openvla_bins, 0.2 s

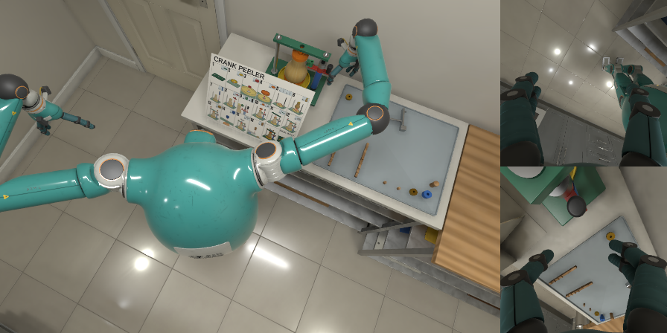R 363 -361 1096, -1 30 95, 86 -48 16, 83, tips 0 -54 146, 12 45 146, -12 46 147. L -621 -133 937, 0 30 95, 100 -9 3, 126, tips 0 75 145, 12 -74 147, -12 -74 147. Base. Camera 1131, 0 -30 -95

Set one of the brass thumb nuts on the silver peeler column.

151 134 157 129 125 118 132 128 132 128 128 122 128 128 122 128 128 128 128 128 128 128 255 128 128 128 128 128 128 128 128 128 128 128 128
